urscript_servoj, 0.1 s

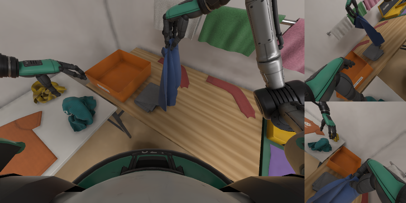R joints 59 32 -31 112 71 -90 1, 463 -59 377, 7 11 -99, 55 82 13, 0, tips 17 34 125, 19 50 125, 4 47 125, -12 47 121, -28 49 109. L joints 47 110 -55 123 136 -39 -56, 373 333 262, 12 -13 -99, -64 75 -17, 96, tips 15 12 123, 21 -105 124, 4 -106 125, -13 -107 122, -28 -104 102. Torso joints 331. Base. Head 0 54. Camera 93 1 574, 54 0 -84, 0 -100 0
servoj([1.0314, 0.5590, -0.5338, 1.9560, 1.2451, -1.5694, 0.0196]) # right
rq_move(255) # right
set_thumb([0.017, 0.034, 0.125]) # right
set_index([0.019, 0.050, 0.125]) # right
set_middle([0.004, 0.047, 0.125]) # right
set_ring([-0.012, 0.047, 0.121]) # right
set_little([-0.028, 0.049, 0.109]) # right
servoj([0.8171, 1.9224, -0.9675, 2.1381, 2.3760, -0.6885, -0.9826]) # left
rq_move(0) # left
set_thumb([0.015, 0.012, 0.123]) # left
set_index([0.021, -0.105, 0.124]) # left
set_middle([0.004, -0.106, 0.125]) # left
set_ring([-0.013, -0.107, 0.122]) # left
set_little([-0.028, -0.104, 0.102]) # left
set_torso([0.331])
set_base([0.000, 0.000, 0.0000])
set_head([0.0010, 0.9504])

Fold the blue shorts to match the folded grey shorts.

servoj([1.0311, 0.5602, -0.5319, 1.9571, 1.2471, -1.5703, 0.0194]) # right
set_thumb([0.017, 0.057, 0.115]) # right
set_index([0.019, 0.035, 0.119]) # right
set_middle([0.004, 0.041, 0.123]) # right
set_ring([-0.012, 0.047, 0.122]) # right
set_little([-0.028, 0.050, 0.109]) # right
servoj([0.8170, 1.9239, -0.9667, 2.1406, 2.3753, -0.6876, -0.9809]) # left
set_thumb([0.015, 0.013, 0.123]) # left
set_index([0.021, -0.106, 0.124]) # left
set_middle([0.004, -0.107, 0.125]) # left
set_little([-0.028, -0.105, 0.103]) # left
set_base([0.000, 0.000, 0.0001])
